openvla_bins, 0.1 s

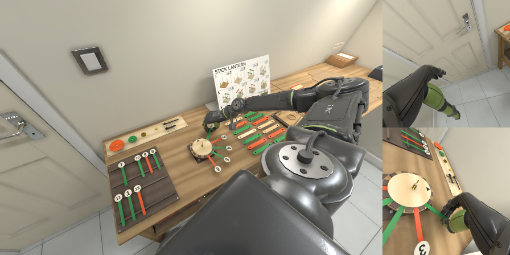R 100 14 762, -3 60 80, -96 -24 14, 5, tips 14 36 124, 23 56 125, 6 56 125, -10 43 56, -22 41 51. L -571 305 78, 0 67 74, 66 56 -51, 96, tips 15 12 123, 21 -106 124, 4 -106 125, -13 -107 122, -28 -104 102. Base. Head -41 48. Camera 606, 0 -67 -74

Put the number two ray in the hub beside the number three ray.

128 128 128 128 128 128 17 128 124 129 129 130 128 128 130 128 128 128 128 128 128 128 128 128 128 128 128 128 255 128 128 128 128 128 128 128 128 128 128 128 128 128 128 128 128 128 128 128 128
